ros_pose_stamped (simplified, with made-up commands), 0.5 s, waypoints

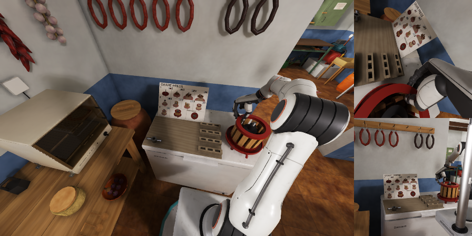R 675 -140 1046, -15 -14 -98, 69 69 -21, 19, tips 21 40 177, 34 80 178, 9 81 177, -15 61 80, -31 60 72. Base. Head 12 46. Camera 21 172 1637, 68 14 -72, 20 -98 0
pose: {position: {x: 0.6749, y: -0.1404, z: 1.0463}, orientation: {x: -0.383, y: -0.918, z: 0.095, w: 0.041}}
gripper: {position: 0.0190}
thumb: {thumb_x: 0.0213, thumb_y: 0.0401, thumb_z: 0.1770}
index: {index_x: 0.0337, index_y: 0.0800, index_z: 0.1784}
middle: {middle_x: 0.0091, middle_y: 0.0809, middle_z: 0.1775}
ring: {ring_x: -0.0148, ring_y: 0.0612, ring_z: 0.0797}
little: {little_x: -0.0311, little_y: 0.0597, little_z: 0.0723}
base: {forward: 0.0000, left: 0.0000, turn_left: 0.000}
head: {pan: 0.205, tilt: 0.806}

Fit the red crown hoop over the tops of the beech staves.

pose: {position: {x: 0.6741, y: -0.1408, z: 1.0367}, orientation: {x: -0.383, y: -0.918, z: 0.099, w: 0.042}}
gripper: {position: 0.0042}
thumb: {thumb_x: 0.0256, thumb_y: 0.0781, thumb_z: 0.1631}
index: {index_x: 0.0298, index_y: 0.0609, index_z: 0.1712}
middle: {middle_x: 0.0081, middle_y: 0.0646, middle_z: 0.1696}
ring: {ring_x: -0.0151, ring_y: 0.0617, ring_z: 0.0793}
little: {little_x: -0.0303, little_y: 0.0596, little_z: 0.0723}
head: {pan: 0.204, tilt: 0.806}
